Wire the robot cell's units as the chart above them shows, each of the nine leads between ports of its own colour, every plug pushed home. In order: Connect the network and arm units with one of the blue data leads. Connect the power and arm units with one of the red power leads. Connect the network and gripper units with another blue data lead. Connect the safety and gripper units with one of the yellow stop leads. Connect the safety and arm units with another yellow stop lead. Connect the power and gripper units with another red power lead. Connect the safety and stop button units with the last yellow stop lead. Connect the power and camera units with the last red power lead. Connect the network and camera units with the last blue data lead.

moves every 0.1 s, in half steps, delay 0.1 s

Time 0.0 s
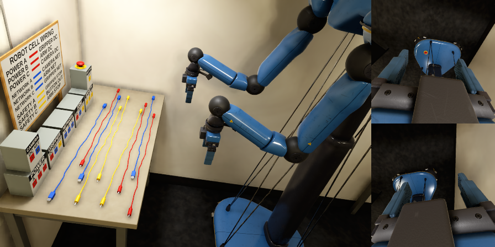C535 R529682568500600500499500600094e605643552 L548683460500600500499500600094e622648441

hold
R509494495500500504500 L502498484500500504500
R521486490501500510500 L504494462501500510500
R534476484500500518500 L509492439500500518500
R545470479499500524500 L513490419499500524500
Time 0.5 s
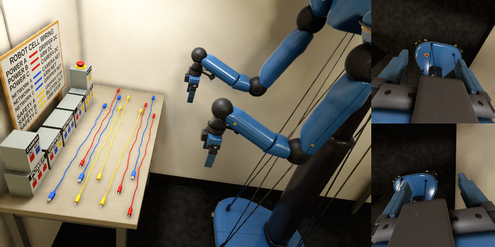C535 R532680567494600500499500600094e608645551 L548682454495600500499500600094e624648440

R551466478499500526500 L515488409499500526500
R553462476499500528500 L513486405499500528500
R549464477499500526500 L511486407499500528500
R545470479499500524500 L508488412499500526500
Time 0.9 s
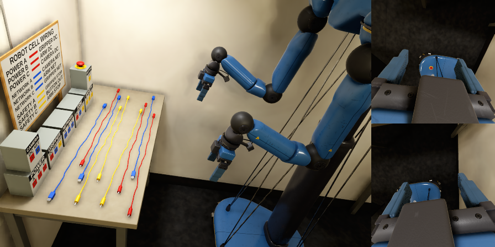C535 R543672562474596500499500600094e627649547 L551679434474597500499499600094e639650437

R536476482500500520500 L507490426497500522500
R528480487500500516500 L507492442498500516500
R517486492501500510500 L504494466499498510500
R506496497500500504500 L499498488
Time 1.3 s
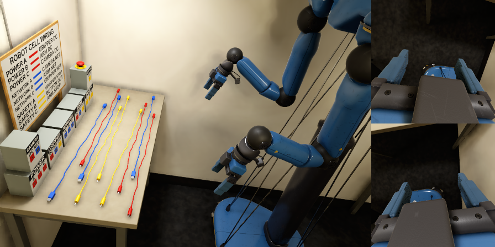C535 R550667558460592500499500600094e643650544 L553677419461592500499499600094e648649439

R500500500 L498500498
hold
L500500500
B501500500
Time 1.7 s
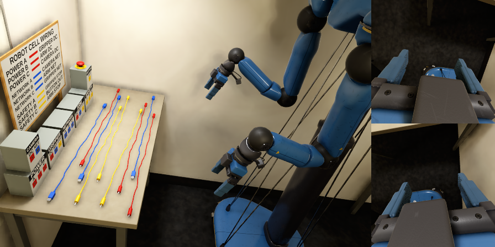C535 R551667558459591499499500600094e645649543 L553677418460592499498500600094e649649440

B503500500
B507499500
B511498499
B514498499
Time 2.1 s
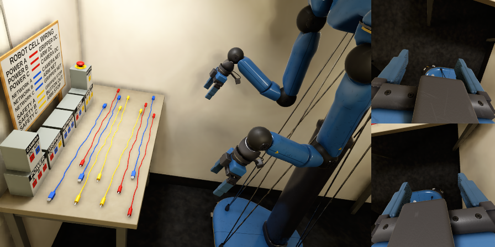C535 R549667558459591499499500600094e643649544 L551677418460591499498500600094e647649440

B517498499
B520498499
B523497498
B526497498
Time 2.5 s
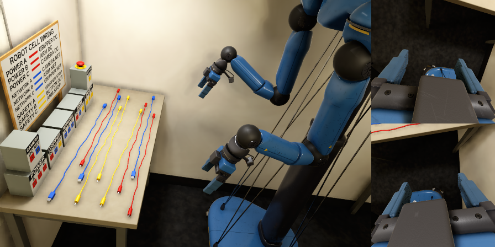C535 R541667560459591500499500600094e636649544 L542677420460592499499500600094e640649441

B528496498
B531496498
B533496498
B535496498
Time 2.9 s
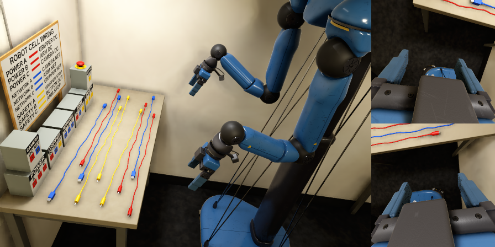C535 R528667562459591500500500600094e623649546 L529677422460592500499500600094e627649442

B537495498
B539495498
B540495498
B541495497
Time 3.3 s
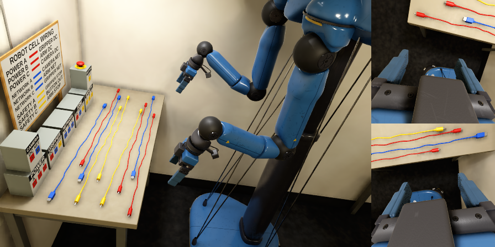C535 R512667565459591500500500600094e607649548 L511677425460592500500500600094e610649445

B542495497
B542495497
B543495498
B543495498
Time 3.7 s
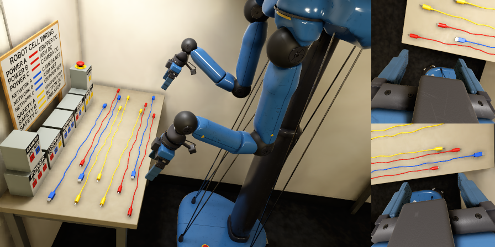C535 R493667568459591500501500600094e589649551 L492677428460592500501500600094e591649447

B542494497
B541494497
B541495498
B540495498
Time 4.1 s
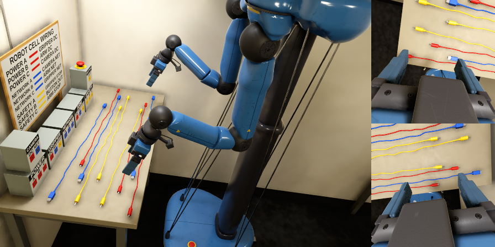C535 R475667572459591501502500600094e570649553 L472677432460592501502500600094e571649450

B538495497
B536496497
B534496498
B532496498
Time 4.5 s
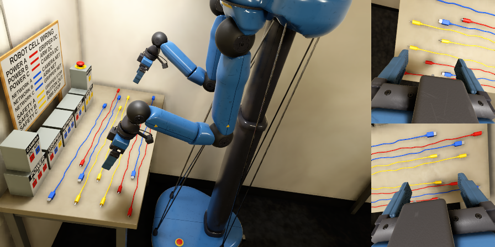C535 R459667575459591501503500600094e554649556 L455677435460592501502500600094e554649452

B530496498
B528497498
B525497499
B522497499
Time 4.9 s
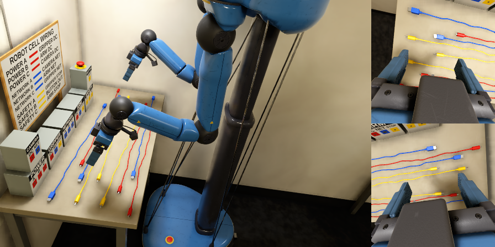C535 R446667578459591501503500600094e540649558 L441677438460592501503500600094e540649454

B519497499
B516498499
B512499499
B509499499
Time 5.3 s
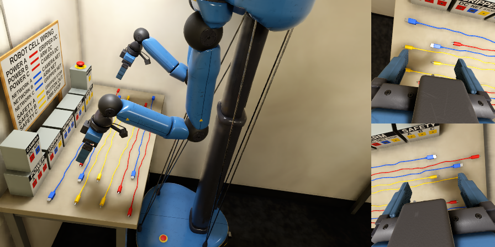C535 R439667579459591501504500600094e532649560 L434677439460592501503500600094e531649456

B506499500
hold
hold
hold
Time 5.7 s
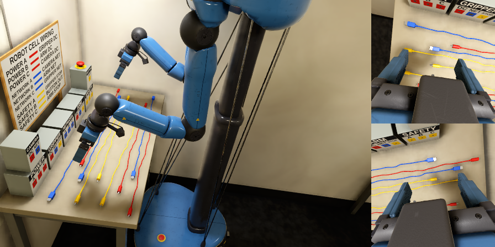C535 R436667580459591501504500600094e529649560 L431677440460592501503500600094e528649456

E498507
E491528
E483555
E478572
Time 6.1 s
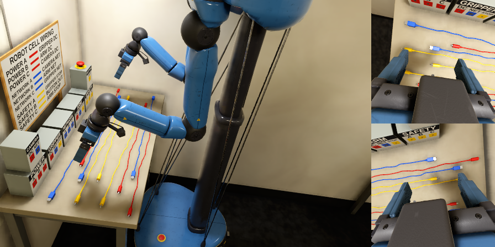C535 R436667579459591501504500600094e529649560 L431677440460592501503500600094e528649456

E480566
E488543
hold
hold
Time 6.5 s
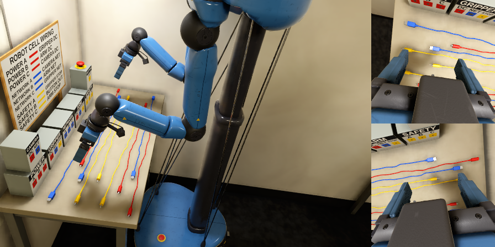C535 R436667580459591501504500600094e529649560 L431677440460592501503500600094e528649456

hold
hold
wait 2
R498506506500508500460 L498504504500492500460
R496514510500518500460 L494508508500482500460
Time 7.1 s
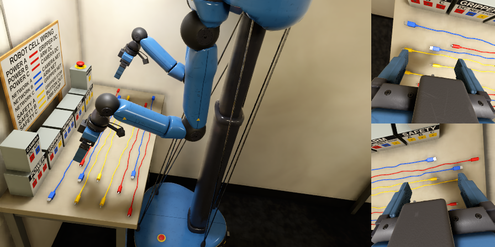C535 R436667580459591501504500600094e529649560 L431677440460592501503500600094e528649456

R494520514500524500460 L492512512500476500460
R493524518500530500460 L492514514500470500500
R491526522500534500460 L493516516500468500460
R493528522500534500469 L491516516500468502460
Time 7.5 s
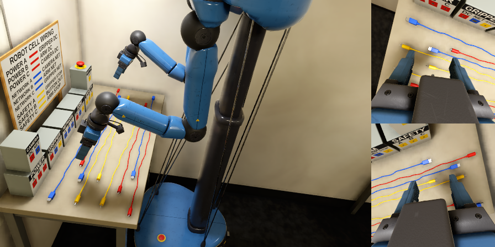C535 R435671583460591509522500598055e529649560 L430680442460592494485500599064e529649455

R493526520500534500500 L491516516500466502500
R493526520500534500500 L492518514500466500500
R493528520502534500500 L492520514500468500500
R493528520502534500500 L492520514500468500500
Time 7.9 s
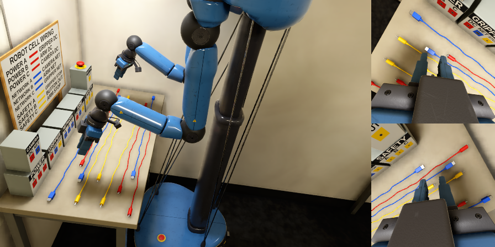C535 R433677587464591519547500588024e528649561 L428684445463591484460500592024e527649454

R495528518500532500500 L492520512500466500500
R495528518500532500500 L494520510502466500500
R495528518500534500500 L496522510502466500500
R497528516500534500500 L496524508500466500500
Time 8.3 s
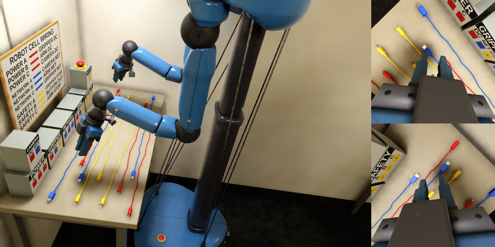C535 R432684592470591528568500573024e525650561 L426688448468591475438500578024e523650454

R499530516500534500500 L496524508500468500500
R498530514500534502500 L498526506500468500500
R498530512500534500500 L498526504500466500500
R500530512500534500500 L498526502500466500500
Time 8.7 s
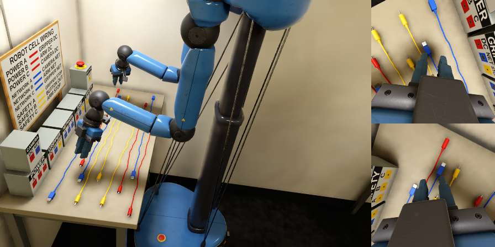C535 R431690595478591534583500555024e522650562 L425693450475591468422500562024e518650454

R500532512500534500500 L500526500500466500500
R500532510500532500500 L502526498500466500500
R502532508500532500500 L502526496500468500500
R504532508500534500500 L504526496500468500500
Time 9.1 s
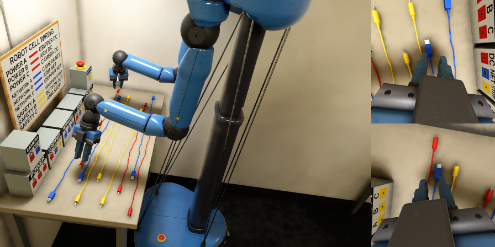C535 R431698598488591539596500529024e517649563 L425700450485591462407500536024e512649456

R504530506500532500500 L504524496500468500500
R502526506500530500500 L502522496500472500500
R504522504500524500500 L502518496500478500500
R502516502500516500500 L502514498502482500500
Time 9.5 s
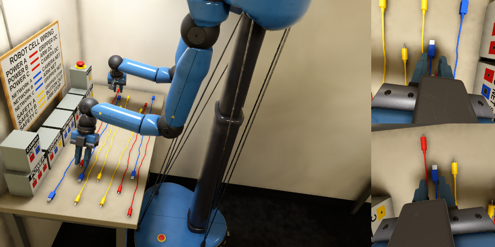C535 R432705600499591541600500504024e512649564 L426706449495591459401500513024e507649457

R502508502500508500500
L502500500500498500500
hold
R500500500500500500500
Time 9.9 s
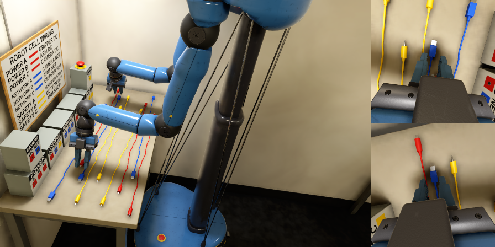C535 R432707600502591541600500496024e510649564 L426708449498591459400500504024e505649457

hold
R500502500 L500502498
R502518504 L498518490500498500500
R504534510500498500500 L497534482500494500500
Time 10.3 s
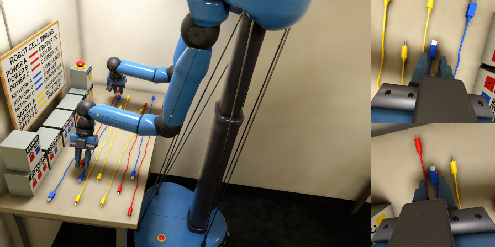C535 R432708600502591541600500496024e510649564 L426708449498591459400500504024e505649457

R504540512 L497538482
R502538508 L498538488500498502500
R500530504 L498532494
R500522502 L500524498
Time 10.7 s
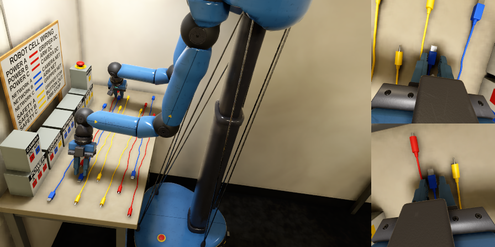C535 R433716602502591541600500497024e509649564 L425716445499591459400500501024e504648456

R500512500
L502506500
hold
R502506500498500500476 L502506500500500498476
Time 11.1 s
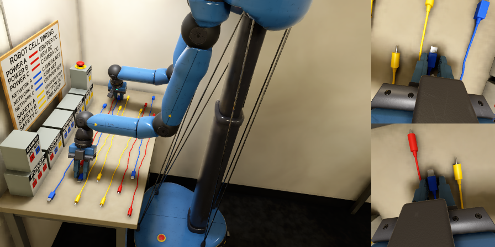C535 R433719602501591541600500497024e509648564 L425719445499591459400499501024e503648457

hold
hold
hold
hold
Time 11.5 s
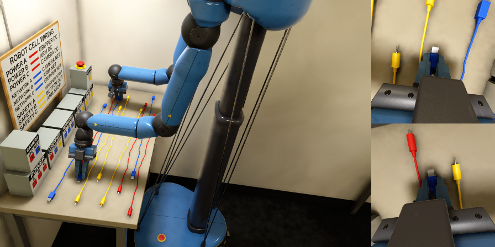C535 R433719602501592540600500497015e509649564 L426719445499591459400500501015e503648457

hold
R494482494500498500500 L496484504500502500500
R492460490500494500500 L494462508500506500500
R490452486500484500500 L492452514500516500500
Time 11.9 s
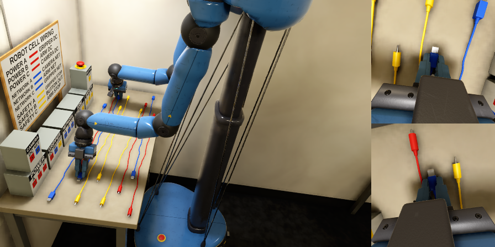C535 R432716602500592540600500498015e509649564 L425716446499591459400500502015e503648457

R491454480500472500500 L493456518500528500500
R491458470500468500500 L493462524500534500500
R489466462500468500500 L493466530500534500500
R486476456500466500500 L491474536500534500500
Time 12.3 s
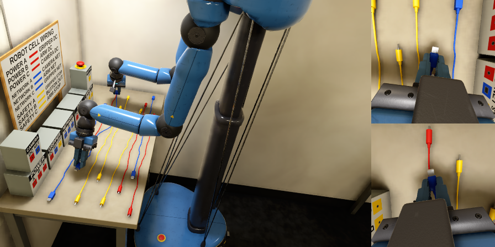C535 R430706596492591540598500519015e513649563 L423707450490591461403500524015e506649457

R484482455500466500500 L489480542500534500500
R484488451500468500500 L490486544500534500500
R486494448500468500500 L492492546500534500500
R488498448500466500500 L492494548500534500500
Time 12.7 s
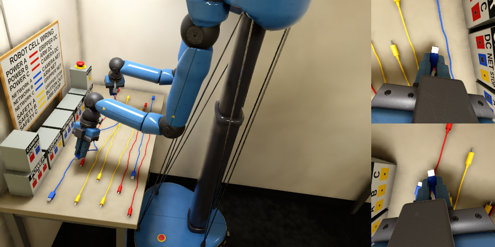C535 R426702585482591537590500543015e517649562 L421703460480591464413500549015e509649457

R488498446500466500500 L494496548500534500500
R488498446500466500500 L494498546502534500500
R488498448498466500500 L494500546502534500500
R488500448498468500500 L492498548500534500500
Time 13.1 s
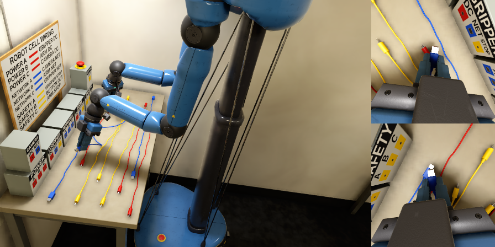C535 R424702573473591531575500566015e519650562 L419702470471591471428500570015e510649457

R488500446500468500500 L494498548500534500500
R488498446500466500500 L494498550502534500500
R488498446498466500500 L494498550502534500500
R488498446498466500500 L494498548500534502500
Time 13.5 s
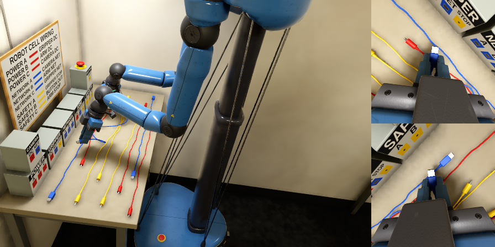C535 R421702561466591523556500583015e520650561 L418702482465591480449500586015e510649458

R488500446500466500500 L494498548500534500500
R486500446500468500500 L492500548500534500500
R484502447500468500500 L488502548500534500500
R480504451498466500500 L484506547500534500500
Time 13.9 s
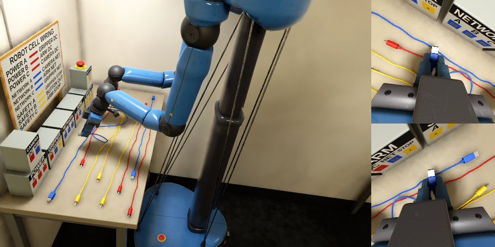C535 R418702549462591514533500594015e518650561 L416702493460591489474500597015e509649459

R474508453498466500500 L479508543502534500500
R469514463500470500500 L475514535502532500500
R463520473500474500500 L467516527500528500500
R461522485500484500500 L465520515500516500500
